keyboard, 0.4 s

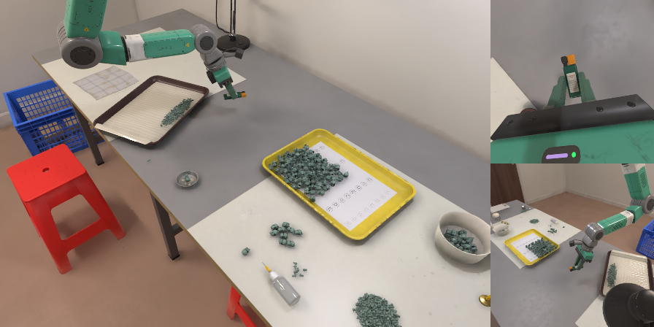R -54 678 1066, 37 92 10, 25 0 -97, 24. Camera 777, -1 69 72, 100 1 0

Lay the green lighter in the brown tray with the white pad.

> a94 r1 w15 q14 x4
